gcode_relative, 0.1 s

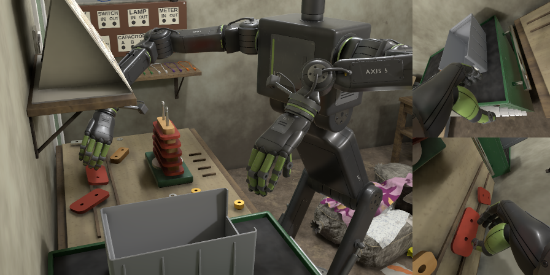R 613 -254 59, 38 -15 -91, 45 89 4, 33, tips 15 23 124, 21 70 125, 4 71 125, -13 72 121, -28 73 109. L 472 290 185, -1 0 -100, -100 0 1, 78, tips 15 0 124, 21 -93 126, 4 -93 125, -13 -94 122, -27 -93 108. Base. Camera 1077 854 630, -56 -72 -40, -79 62 -1

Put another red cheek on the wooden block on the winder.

T1 G91 G1 X0.0 Y0.0 Z0.0 A0.0 B0.0 C0.0 S33.3
T2 G91 G1 X-0.4 Y0.0 Z0.2 A0.0 B0.0 C0.0 S78.9
